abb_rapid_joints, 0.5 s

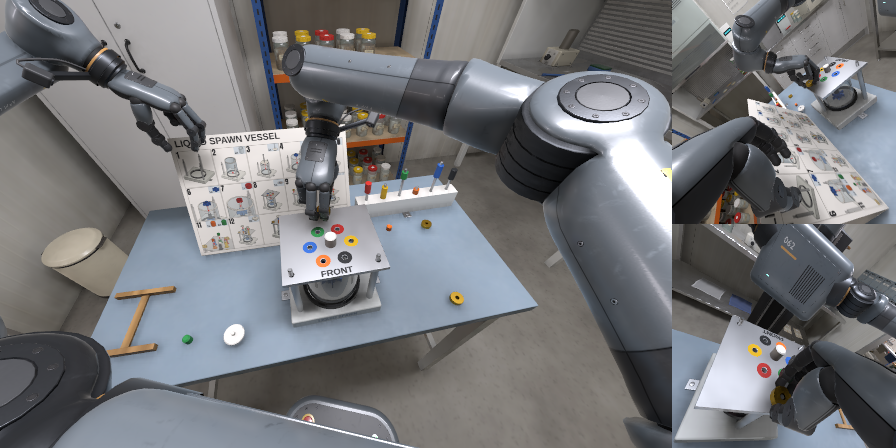R joints 107 17 -84 60 148 -103 -109, 468 102 198, -6 0 -100, -100 6 6, 20, tips 16 27 123, 25 64 125, 6 63 124, -13 40 60. L joints 62 95 -57 70 -44 88 102, 523 421 281, 0 0 -100, -34 94 0, 40, tips 16 -18 123, 26 -75 125, 6 -75 125, -13 -40 67. Torso joints 587. Base. Head 10 48. Camera 129 14 540, 66 12 -74, 18 -98 0
T_ROB_R: MoveAbsJ [106.9,16.7,-84.5,60.4,147.8,-102.6,-109.2], vmax, fine, tool0;
T_ROB_R: g_MoveTo 20.0;
T_ROB_R: Set_thumb [16.0,27.2,123.5];
T_ROB_R: Set_index [25.1,64.5,124.6];
T_ROB_R: Set_middle [5.6,63.1,124.3];
T_ROB_R: Set_ring [-13.3,40.2,59.7];
T_ROB_L: MoveAbsJ [61.8,95.5,-57.0,69.7,-43.5,88.3,102.3], vmax, fine, tool0;
T_ROB_L: g_MoveTo 39.9;
T_ROB_L: Set_thumb [16.5,-18.4,123.4];
T_ROB_L: Set_index [26.1,-74.7,124.7];
T_ROB_L: Set_middle [5.6,-74.8,124.9];
T_ROB_L: Set_ring [-13.1,-40.4,66.5];
Set_torso [586.6];
Set_base [0.0,0.0,0.0];
Set_head [10.3,48.0];

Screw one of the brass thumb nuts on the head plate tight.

T_ROB_R: MoveAbsJ [100.6,41.5,-80.5,95.1,138.9,-60.5,-55.9], vmax, fine, tool0;
T_ROB_R: g_MoveTo 4.6;
T_ROB_R: Set_thumb [21.1,60.8,109.6];
T_ROB_R: Set_index [24.0,48.0,118.5];
T_ROB_R: Set_middle [5.6,49.2,117.6];
T_ROB_R: Set_ring [-13.3,41.8,56.7];
T_ROB_L: MoveAbsJ [61.5,95.8,-57.0,70.0,-43.3,88.1,102.1], vmax, fine, tool0;
T_ROB_L: g_MoveTo 40.3;
T_ROB_L: Set_thumb [16.6,-17.6,123.2];
T_ROB_L: Set_index [25.9,-74.9,124.7];
T_ROB_L: Set_ring [-13.3,-40.4,66.6];
Set_torso [587.7];
Set_base [-0.1,0.0,0.0];
